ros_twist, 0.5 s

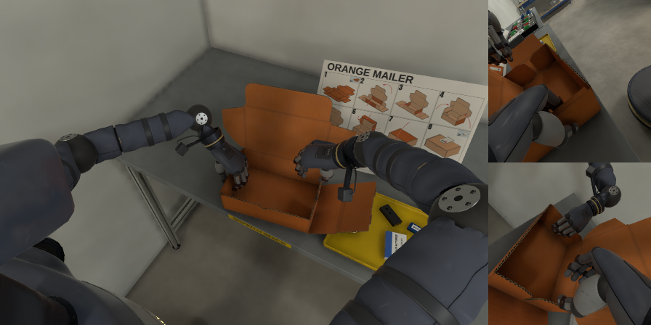R 610 -75 986, 23 8 -97, -8 99 6, 31, tips 15 24 125, 21 70 126, 4 70 125, -13 71 122, -27 72 109. L 531 141 893, -14 0 -99, 1 100 0, 3, tips 15 -40 123, 16 -58 124, 3 -57 124, -12 -55 120, -28 -56 109. Base. Camera 111 -223 1675, 51 37 -78, 51 -86 -7

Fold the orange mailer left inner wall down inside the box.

right_twist: {linear: {x: 0.028, y: -0.030, z: -0.008}, angular: {x: -0.09, y: -0.09, z: 0.26}}
right_gripper: {position: 0.031}
right_thumb: {thumb_x: 0.000, thumb_y: 0.000, thumb_z: 0.000}
right_index: {index_x: 0.000, index_y: 0.000, index_z: 0.000}
right_middle: {middle_x: 0.000, middle_y: 0.000, middle_z: 0.000}
right_ring: {ring_x: 0.000, ring_y: 0.000, ring_z: 0.000}
right_little: {little_x: 0.000, little_y: 0.000, little_z: 0.000}
left_twist: {linear: {x: 0.000, y: 0.000, z: 0.000}, angular: {x: 0.00, y: 0.00, z: 0.00}}
left_gripper: {position: 0.000}
left_thumb: {thumb_x: 0.000, thumb_y: 0.000, thumb_z: 0.000}
left_index: {index_x: 0.000, index_y: 0.000, index_z: 0.000}
left_middle: {middle_x: 0.000, middle_y: 0.000, middle_z: 0.000}
left_ring: {ring_x: 0.000, ring_y: 0.000, ring_z: 0.000}
left_little: {little_x: 0.000, little_y: 0.000, little_z: 0.000}
cmd_vel: {linear: {x: 0.000, y: 0.000}, angular: {z: 0.000}}
